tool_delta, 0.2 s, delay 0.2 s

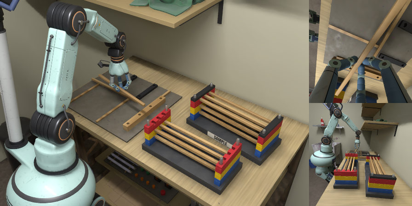R -197 894 1275, 0 100 -2, 73 2 68, 12, tips 0 -16 147, 9 8 145, -10 8 145. Base. Camera 1033, -2 61 79, 100 4 0

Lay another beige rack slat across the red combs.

R406490474502498493488t500507497i497496498m503496498 B500500500
